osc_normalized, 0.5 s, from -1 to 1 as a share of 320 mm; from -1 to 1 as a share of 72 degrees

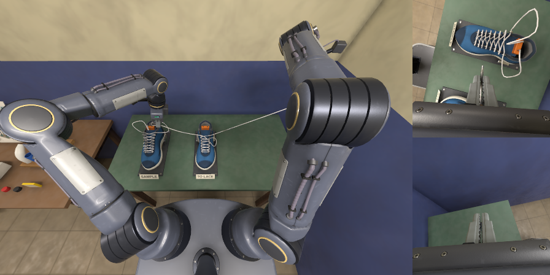R 479 -395 476, -9 -64 -77, -99 14 0, 3. L 488 232 303, -3 22 -97, 98 20 1, 4. Base. Head 0 54. Camera 47 0 802, 59 0 -81, 0 -100 0

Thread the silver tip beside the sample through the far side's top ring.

[0.000, 0.000, 0.000, 0.000, 0.000, 0.000, 1.00, 0.005, 0.229, 0.275, 0.211, 0.042, -0.046, 1.00, 0.000, 0.000, 0.000, 0.000, 0.000]
